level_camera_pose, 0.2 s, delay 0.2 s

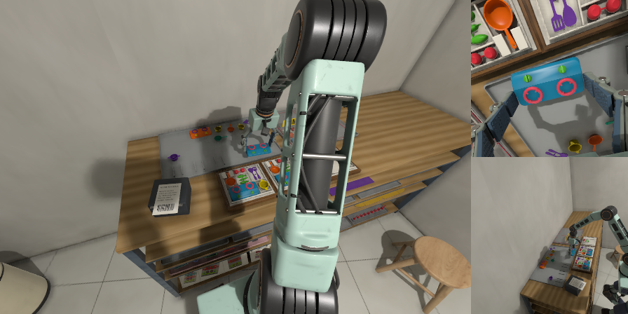R 95 530 605, -3 99 14, -97 0 -24, 106. Base. Camera 602, 0 70 71, 100 0 0
R524633401497599514403500476106 B500500500

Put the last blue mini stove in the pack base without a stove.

R554632394497599513404501473096
